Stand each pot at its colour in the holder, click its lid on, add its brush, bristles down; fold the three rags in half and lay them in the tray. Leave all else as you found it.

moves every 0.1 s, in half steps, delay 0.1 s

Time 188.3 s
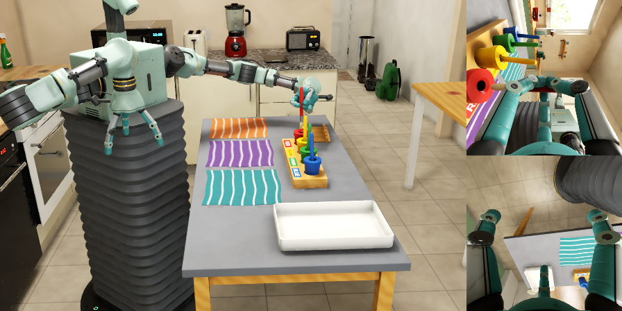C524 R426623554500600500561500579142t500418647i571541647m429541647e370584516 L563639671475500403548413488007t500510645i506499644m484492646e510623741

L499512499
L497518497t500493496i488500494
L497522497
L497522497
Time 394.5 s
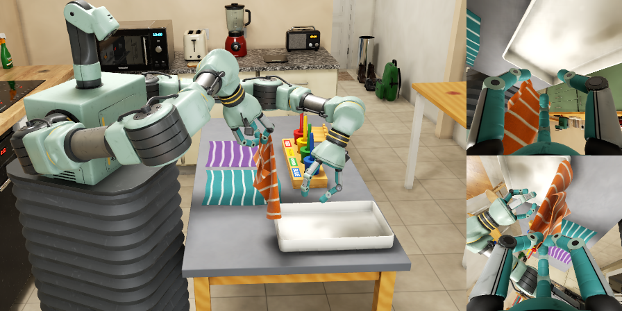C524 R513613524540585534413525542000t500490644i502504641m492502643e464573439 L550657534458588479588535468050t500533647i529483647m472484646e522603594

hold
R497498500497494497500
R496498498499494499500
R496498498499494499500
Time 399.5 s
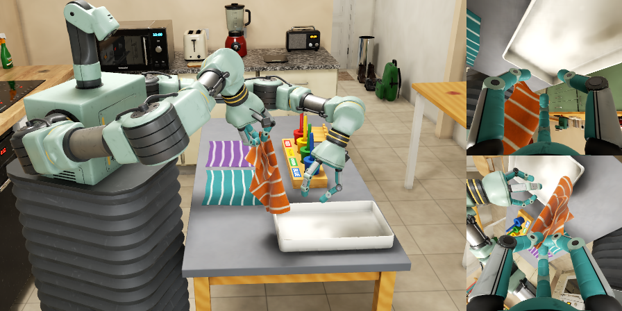C524 R513612524535585538407537502000t500490644i502504641m492502643e463573439 L550657534458588479588535468050t500533647i529483647m472484646e522603594

R497496500499494499500
R497496500499494499500
R497496500499494499500
R497496500497494497500
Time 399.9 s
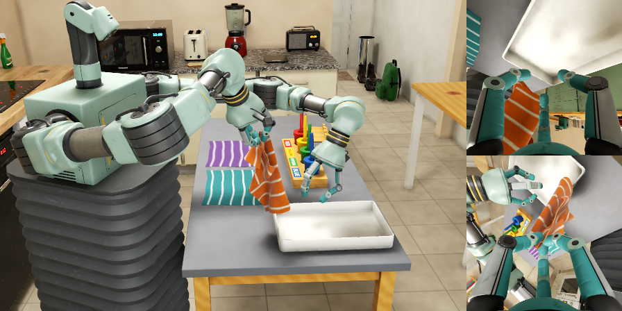C524 R513612524534586539407538499000t500490644i502504641m492502643e463573439 L550657534458588479588535468050t500533647i529483647m472484646e522603594

R497498500497494497500
R496498498497494497500
R496498498499494499500
R496496498499494499500
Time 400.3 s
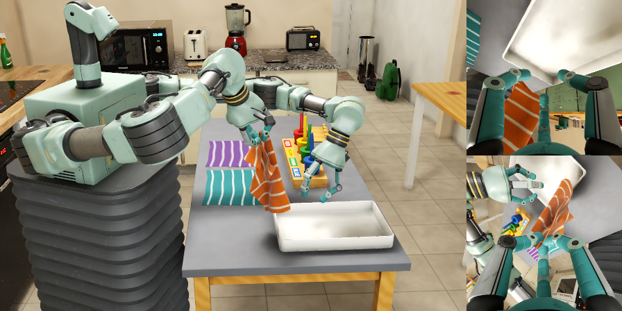C524 R513612524534586539408539495000t500490644i502504641m492502643e463572439 L550657534458588479588535468050t500533647i529483647m472484646e522603594

R497496500499494499500
R497496500499494499500
R497498500499494499500
R496498498499494499500
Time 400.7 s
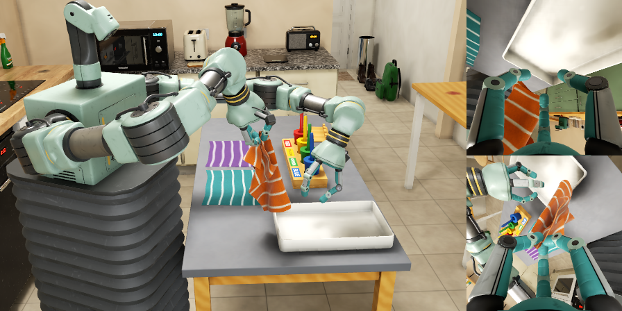C524 R513612524533586539409539491000t500490644i502504641m492502643e463572439 L550657534458588479588535468050t500533647i529483647m472484646e522603594

R496498498499494499500
R496498498499494499500
R497496500497494497500
hold
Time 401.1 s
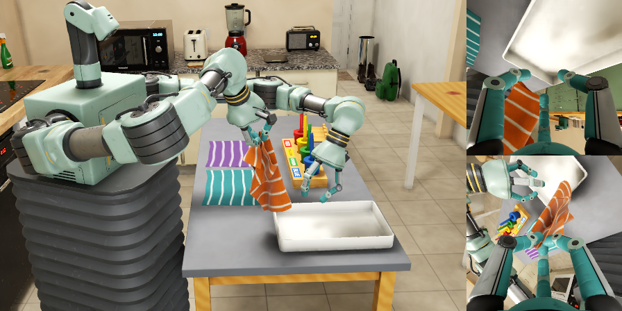C524 R513612524533586539409540488000t500490644i502504641m492502643e463572439 L550657534458588479588535468050t500533647i529483647m472484646e522603594

R497496500497494497500
R496498498499494499500
R496498498499494499500
R496498498499494499500
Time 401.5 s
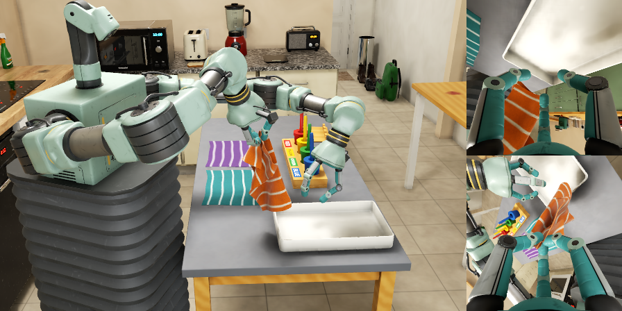C524 R513612524532586539410541484000t500490644i502504641m492502643e463572439 L550657534458588479588535468050t500533647i529483647m472484646e522603594

R497496500499494499500
R497496500499494499500
R497496500499494499500
R496496498497494497500
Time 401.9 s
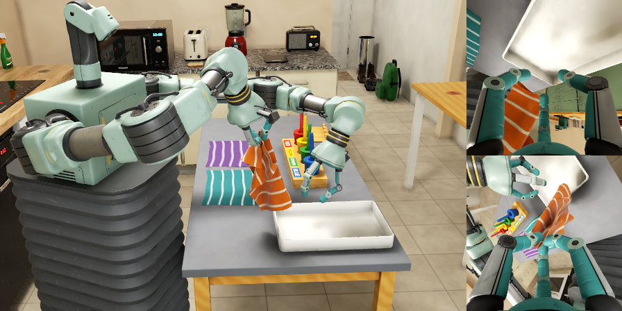C524 R513612524531586540411541481000t500490644i502504641m492502643e463572439 L550657534458588479588535468050t500533647i529483647m472484646e522603594

R496498498497494497500
R496498498497494497500
R497498500499494499500
R497496500499494499500
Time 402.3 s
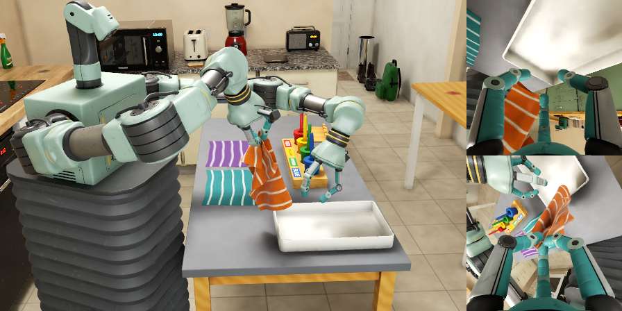C524 R513612524531586540412542477000t500490644i502504641m492502643e463572439 L550657534458588479588535468050t500533647i529483647m472484646e522603594

R497496500499494499500
R496496498499494499500
R496498498499494499500
R496498498499494499500
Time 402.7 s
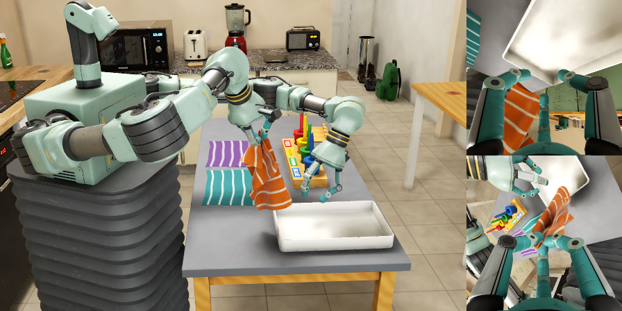C524 R513612524530587540413543474000t500490644i502504641m492502643e463572439 L550657534458588479588535468050t500533647i529483647m472484646e522603594

R496498498499494499500
R497496500499494499500
R497496500497494497500
hold
